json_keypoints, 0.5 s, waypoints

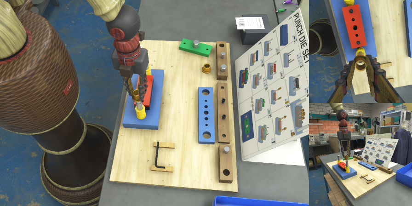R 479 -8 1061, 1 0 -100, 100 1 1, 26. Base. Camera 713 -472 1774, -19 51 -84, 96 28 -5
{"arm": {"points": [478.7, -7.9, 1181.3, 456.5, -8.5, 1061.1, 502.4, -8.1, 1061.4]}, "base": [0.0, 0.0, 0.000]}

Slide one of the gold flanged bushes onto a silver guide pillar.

{"arm": {"points": [479.3, -8.1, 1161.3, 461.4, -8.5, 1041.3, 497.5, -8.1, 1041.3]}, "base": [0.1, 0.0, 0.000]}
